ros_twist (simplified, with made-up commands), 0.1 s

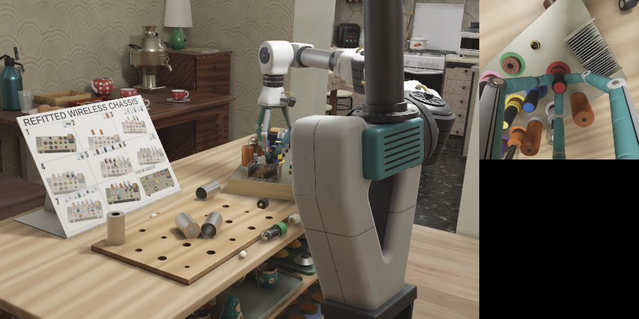R 662 -565 104, 0 0 -100, 64 77 0, 18, tips 0 -14 198, 13 8 198, -14 8 198. Base. Camera -342 698 548, 64 -72 -28, -74 -67 3

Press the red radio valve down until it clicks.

twist: {linear: {x: -0.003, y: 0.003, z: -0.021}, angular: {x: 0.00, y: 0.00, z: 0.00}}
gripper: {position: 0.019}
thumb: {thumb_x: 0.000, thumb_y: 0.033, thumb_z: -0.019}
index: {index_x: -0.034, index_y: -0.017, index_z: -0.024}
middle: {middle_x: 0.038, middle_y: -0.019, middle_z: -0.031}
cmd_vel: {linear: {x: 0.000, y: 0.000}, angular: {z: 0.00}}
